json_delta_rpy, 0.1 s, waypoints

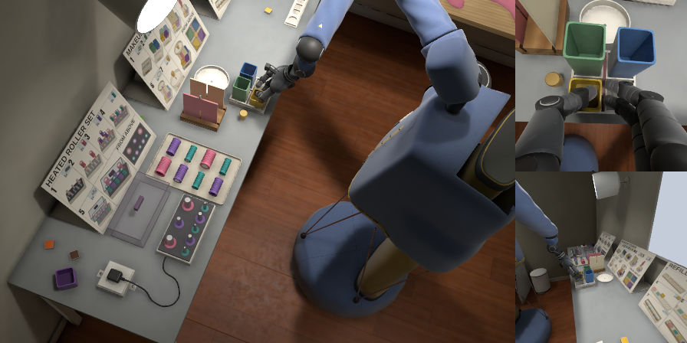R 664 -4 77, 50 12 -86, 31 -95 5, 11, tips 0 -19 176, 15 15 178, -15 15 178. Base. Camera 70 1019 1680, 21 -41 -89, -77 -62 10

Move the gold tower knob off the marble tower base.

{"arm": {"position": {"x": 0.3, "y": 0.7, "z": 21.7}, "grip": 0.32, "thumb": {"thumb_x": 0.0, "thumb_y": -19.0, "thumb_z": 0.0}, "index": {"index_x": 0.0, "index_y": 21.0, "index_z": 0.0}, "middle": {"middle_x": 0.0, "middle_y": 21.0, "middle_z": 0.0}}}
